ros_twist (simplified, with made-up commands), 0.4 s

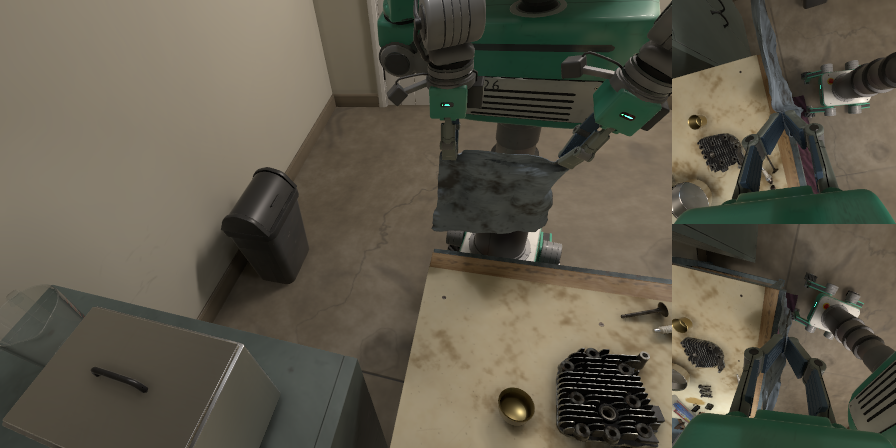R 404 -72 1095, 2 2 -100, -99 -13 -2, 3. L 382 104 1093, 4 -41 -91, -100 -10 0, 3. Base. Camera 951 66 1529, -56 -42 -71, -43 88 -19

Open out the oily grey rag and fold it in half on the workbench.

right_twist: {linear: {x: -0.002, y: -0.001, z: 0.001}, angular: {x: -0.03, y: 0.04, z: 0.00}}
right_gripper: {position: 0.000}
left_twist: {linear: {x: -0.008, y: 0.003, z: -0.004}, angular: {x: -0.02, y: 0.00, z: 0.07}}
left_gripper: {position: 0.000}
cmd_vel: {linear: {x: 0.000, y: 0.000}, angular: {z: 0.000}}
